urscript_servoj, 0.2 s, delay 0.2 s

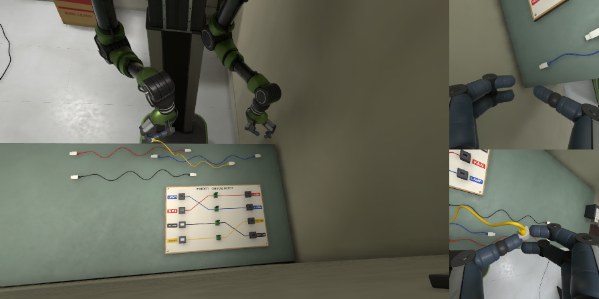R joints -34 -8 127 5 -104 99, 406 -87 275, 40 -41 -82, 25 -81 53, 3, tips 0 -11 130, 12 15 131, -12 3 128. L joints 31 -24 124 10 -101 32, 330 378 180, 36 44 -82, -33 -76 -55, 24, tips 0 21 130, 12 -20 131, -12 -20 131. Torso joints 800. Base. Camera 844 -7 1162, -41 19 -89, 7 98 18
servoj([-0.5860, -0.1431, 2.2092, 0.0917, -1.8212, 1.7335]) # right
rq_move(250) # right
set_thumb([0.000, -0.011, 0.130]) # right
set_index([0.012, 0.015, 0.131]) # right
set_middle([-0.012, 0.003, 0.128]) # right
servoj([0.5335, -0.4269, 2.1604, 0.1710, -1.7577, 0.5609]) # left
rq_move(206) # left
set_thumb([0.000, 0.021, 0.130]) # left
set_index([0.012, -0.020, 0.131]) # left
set_middle([-0.012, -0.020, 0.131]) # left
set_torso([0.800])
set_base([0.000, 0.000, 0.0000])

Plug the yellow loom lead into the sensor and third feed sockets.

servoj([-0.3990, -0.1805, 1.9761, 0.0979, -1.8042, 1.4214]) # right
rq_move(255) # right
set_thumb([0.000, 0.000, 0.123]) # right
set_index([0.012, -0.002, 0.120]) # right
set_middle([-0.012, -0.002, 0.125]) # right
set_base([0.000, 0.000, 0.0001])
